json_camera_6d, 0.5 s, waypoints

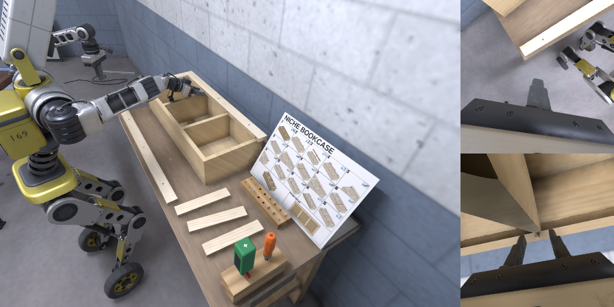R -161 -327 1353, 74 7 67, -53 -57 63, 46. L -635 -375 1256, -1 75 66, -20 65 -74, 0. Base. Camera 810, 1 -75 -66
{"right": {"position": [-0.161, -0.327, 1.353], "rotation": [-0.426, 0.820, 0.384, -0.527, -0.569, 0.631], "gripper": 0.046}, "left": {"position": [-0.635, -0.375, 1.256], "rotation": [0.979, 0.143, -0.143, -0.202, 0.646, -0.736], "gripper": 0.000}, "base": [0.000, 0.000, 0.000]}

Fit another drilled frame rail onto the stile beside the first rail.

{"right": {"position": [-0.169, -0.329, 1.345], "rotation": [-0.426, 0.820, 0.383, -0.527, -0.569, 0.631], "gripper": 0.060}, "left": {"position": [-0.634, -0.375, 1.256], "rotation": [0.979, 0.143, -0.143, -0.202, 0.646, -0.736], "gripper": 0.000}, "base": [0.000, 0.000, 0.000]}
